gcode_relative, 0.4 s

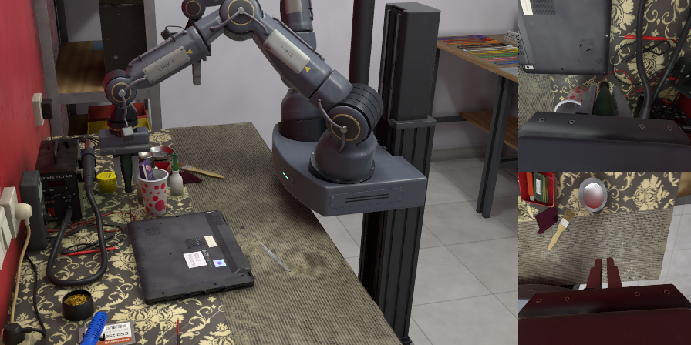R 341 -378 233, 0 0 -100, 0 -100 0, 8. L 577 90 135, 0 0 -100, 100 1 0, 26. Base. Camera 588 1452 747, -22 -89 -41, -97 23 1

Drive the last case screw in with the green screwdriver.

T1 G91 G1 X0.0 Y0.0 Z0.0 A0.0 B0.0 C0.0 S8.8
T2 G91 G1 X0.5 Y0.7 Z-2.4 A0.0 B0.0 C0.0 S0.0
